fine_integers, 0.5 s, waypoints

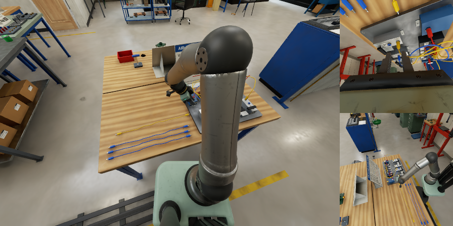R 477 4 169, 1 -61 -79, 100 2 0, 24. Base. Head 0 55. Camera 5 150 713, 58 0 -82, 0 -100 0
47694,374,16857,18271,18620,-6181,2427,0,0,0,12,9580

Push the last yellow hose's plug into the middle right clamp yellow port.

48499,2477,4755,12701,18215,-7021,2427,-2,9,0,19,9578
